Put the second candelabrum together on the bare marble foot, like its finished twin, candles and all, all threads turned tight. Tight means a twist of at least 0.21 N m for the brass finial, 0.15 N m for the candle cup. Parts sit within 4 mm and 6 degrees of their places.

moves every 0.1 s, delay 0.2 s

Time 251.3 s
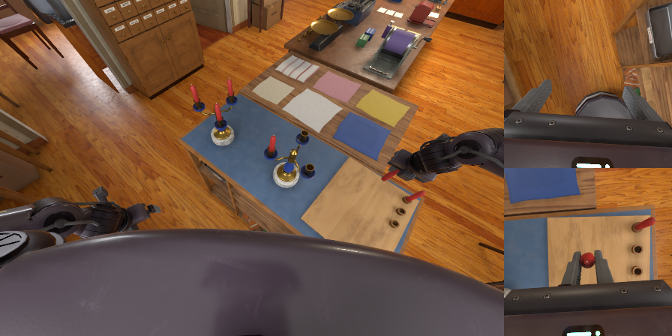C562 R626644330523592532579501439019e630551241 L404656288484595526586501551110e369536236

R453467532503485500500e493491530
R452466531503485500500
R451466529503486499500
R448469527502486499500
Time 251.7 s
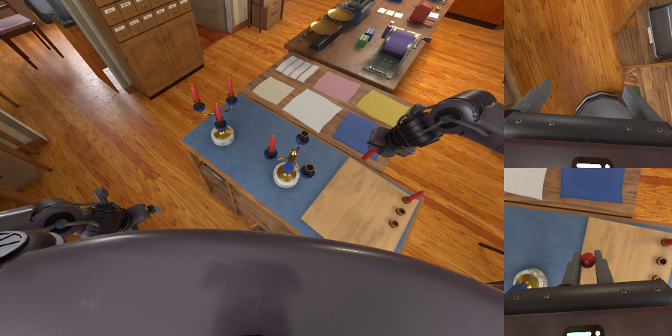C562 R604631345515591539591503458019e628548254 L404657288484595526586501551110e369536236

R446472525501486499500
R443477523500486499500
R441482520499486499500
R443490516499487499500e472490537
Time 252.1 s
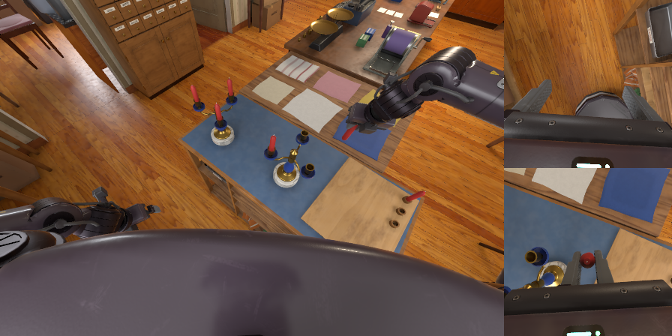C562 R585618356508589544597503477019e622544269 L404656288484595526586501551110e370536236

R449497514499488499500
R462508510499491500500
R476517505499495500500
R490519501500498500500
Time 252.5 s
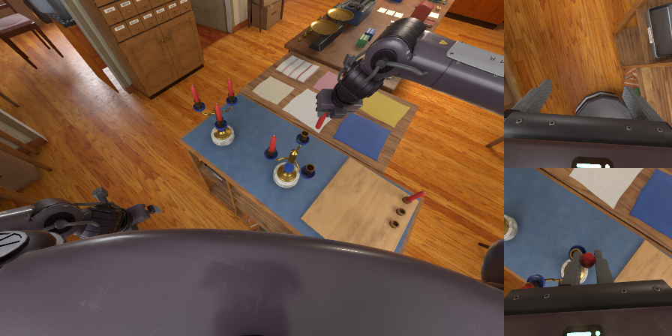C562 R557612366500590543600500499019e610541285 L404657288484595526586500551110e370536236

R498516499
R502509498
hold
hold
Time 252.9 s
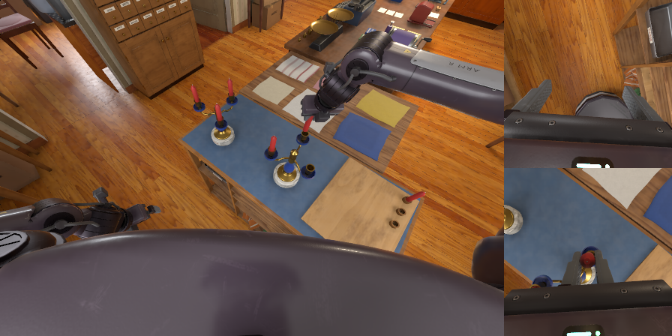C562 R550620367498591542600500504019e606544290 L404657288484595526586500551110e370536236

hold
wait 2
R502499499
hold
R502499498
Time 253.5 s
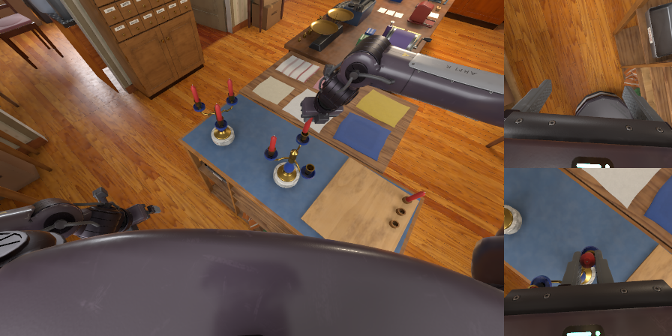C562 R550621367498591542600500504019e606544289 L404657288484595526586500551110e370536236

hold
hold
R501500499
R501502499
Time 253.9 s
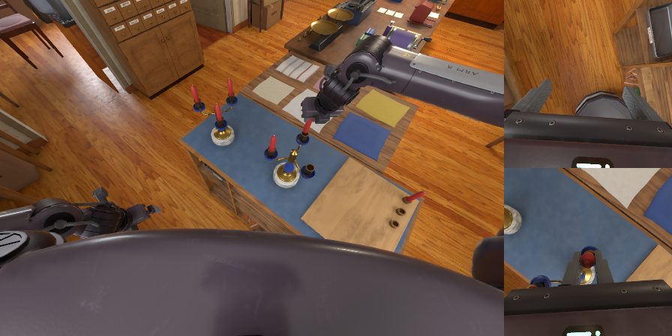C562 R551621367498591542600500504019e607544289 L404657288484595526586500551110e370536236

R502504498
R502505498
R501505498
R501505498
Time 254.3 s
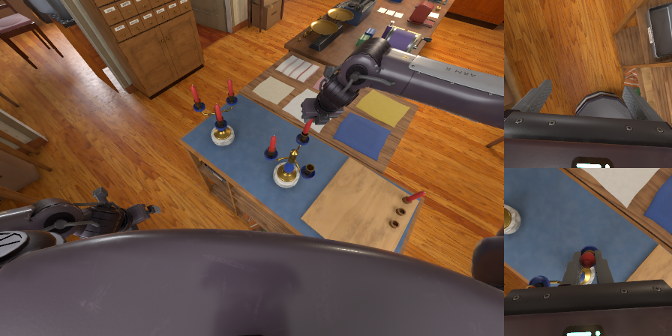C562 R551622367498591542600500504019e607545289 L404657288484595526586500551110e370536236

R501505499
R501505499
R500505499
R500504499
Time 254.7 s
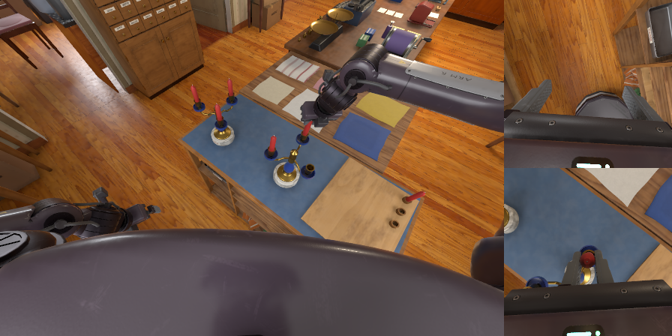C562 R551625367498591542600500504019e607546289 L404657288484595526586500551110e370536236

R501504499
R501505498
R501505498
R501505499
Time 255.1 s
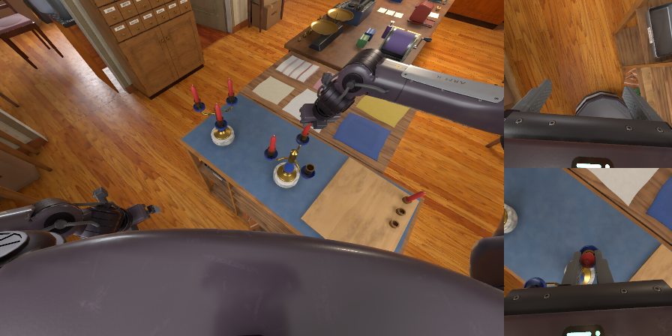C562 R551627367498591542600500504019e606547289 L404657288484595526586500551110e370536236

R501505499500500500518
hold
hold
hold
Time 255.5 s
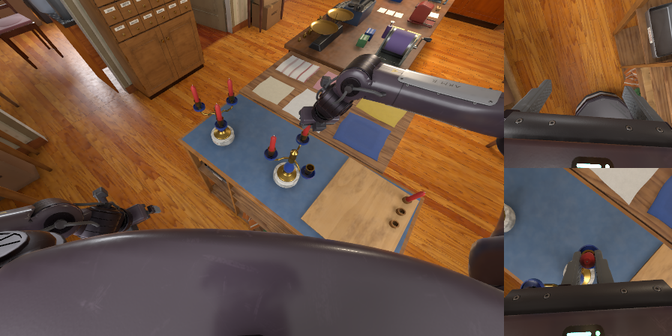C562 R551629367498591542600500504019e606548290 L404657288484595526586500551110e370536236

hold
hold
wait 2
R501490494
R501481489500500500503
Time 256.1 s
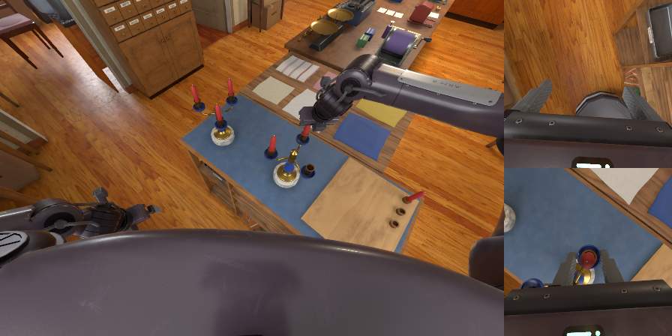C562 R551629367498591542600500504037e606548290 L404657288484595526586500551110e370536236

R503479483501500499500
R507483477
R516491471501502498500
R526500466500505497500e518497478
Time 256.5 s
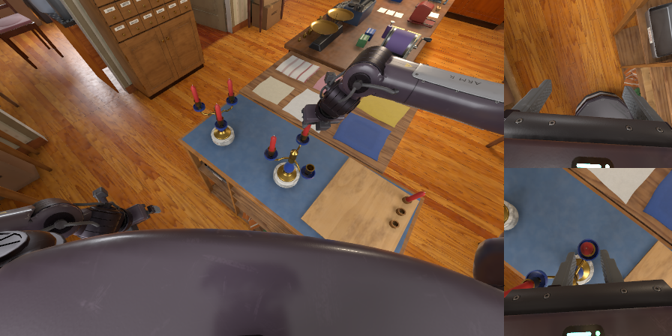C562 R551623363499590543600499504037e609546287 L404657288484595526586500551110e370536236

R539508464500508498500e523500470
R550513466500510500500e528505460
R556516470499512501500
R559519475499513501500
